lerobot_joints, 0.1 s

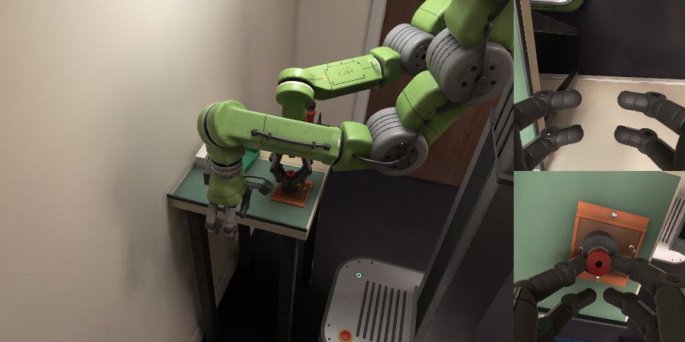R joints -46 -6 40 57 144 111 -6, 368 96 64, 0 0 -100, -96 -26 0, 20, tips 18 -18 147, 18 18 147, -18 11 145, -18 -11 145. L joints 20 -4 21 87 133 130 25, 435 326 100, 0 0 -100, -4 100 0, 31, tips 18 23 131, 18 -23 131, -18 -22 130, -18 23 130. Torso joints 829. Base. Camera 168 885 761, 27 -72 -64, -94 -34 0
{"right_j1.pos": -45.6, "right_j2.pos": -6.3, "right_j3.pos": 40.0, "right_j4.pos": 57.3, "right_j5.pos": 143.9, "right_j6.pos": 111.0, "right_j7.pos": -5.7, "right_grip.pos": 16, "right_thumb_x.pos": 18.0, "right_thumb_y.pos": -18.3, "right_thumb_z.pos": 146.8, "right_index_x.pos": 18.4, "right_index_y.pos": 18.2, "right_index_z.pos": 146.8, "right_middle_x.pos": -18.4, "right_middle_y.pos": 11.2, "right_middle_z.pos": 144.7, "right_ring_x.pos": -18.4, "right_ring_y.pos": -11.2, "right_ring_z.pos": 144.6, "left_j1.pos": 19.7, "left_j2.pos": -4.4, "left_j3.pos": 21.2, "left_j4.pos": 86.8, "left_j5.pos": 132.9, "left_j6.pos": 130.0, "left_j7.pos": 25.3, "left_grip.pos": 24, "left_thumb_x.pos": 18.4, "left_thumb_y.pos": 23.0, "left_thumb_z.pos": 131.2, "left_index_x.pos": 18.4, "left_index_y.pos": -23.5, "left_index_z.pos": 130.8, "left_middle_x.pos": -18.4, "left_middle_y.pos": -22.4, "left_middle_z.pos": 130.2, "left_ring_x.pos": -18.4, "left_ring_y.pos": 22.6, "left_ring_z.pos": 130.2, "t1.pos": 829.3, "forward.pos": 0.0, "left.pos": 0.0, "turn_left.pos": 0.0}

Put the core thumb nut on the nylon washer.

{"right_j1.pos": -44.4, "right_j2.pos": -3.5, "right_j3.pos": 36.1, "right_j4.pos": 58.8, "right_j5.pos": 143.6, "right_j6.pos": 111.8, "right_j7.pos": 24.7, "right_grip.pos": 5, "right_thumb_x.pos": 18.0, "right_thumb_y.pos": -14.8, "right_thumb_z.pos": 145.8, "right_index_x.pos": 18.4, "right_index_y.pos": 13.0, "right_index_z.pos": 145.7, "right_middle_x.pos": -18.4, "right_middle_y.pos": 13.7, "right_middle_z.pos": 145.6, "right_ring_x.pos": -18.4, "right_ring_y.pos": -13.7, "right_ring_z.pos": 145.6, "left_j1.pos": 19.7, "left_j2.pos": -4.4, "left_j3.pos": 21.2, "left_j4.pos": 86.8, "left_j5.pos": 132.9, "left_j6.pos": 130.1, "left_j7.pos": 25.3, "left_grip.pos": 24, "left_thumb_x.pos": 18.4, "left_thumb_y.pos": 23.0, "left_thumb_z.pos": 131.2, "left_index_x.pos": 18.4, "left_index_y.pos": -24.1, "left_index_z.pos": 130.8, "left_middle_x.pos": -18.4, "left_middle_y.pos": -22.3, "left_middle_z.pos": 130.1, "left_ring_x.pos": -18.4, "left_ring_y.pos": 22.4, "left_ring_z.pos": 130.1, "t1.pos": 829.3, "forward.pos": 0.1, "left.pos": -0.1, "turn_left.pos": 0.0}
